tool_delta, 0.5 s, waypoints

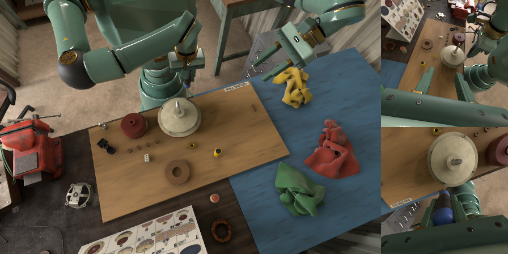R -12 576 427, 0 100 -1, -98 0 -17, 29. L 207 441 359, -67 70 -23, -33 0 95, 45. Base. Camera 801, 0 93 38, 100 0 0

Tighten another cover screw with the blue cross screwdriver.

R501498502500500409490 L500500500
